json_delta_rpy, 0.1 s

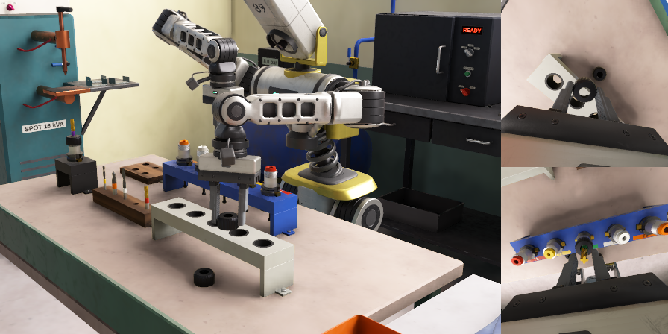R 315 -1 205, 0 1 -100, 5 -100 -1, 27. L 565 348 137, 9 6 -99, 59 -81 0, 41. Base. Camera 1236 1234 561, -61 -74 -28, -77 63 0

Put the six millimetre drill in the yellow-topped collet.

{"right": {"position": {"x": 10.6, "y": -10.5, "z": 3.3}, "rotation": {"roll": -0.2, "pitch": 0.4, "yaw": -1.0}}, "left": {"position": {"x": -13.5, "y": -18.0, "z": 3.8}, "rotation": {"roll": 0.0, "pitch": 0.1, "yaw": 3.2}, "grip": 0.28}}
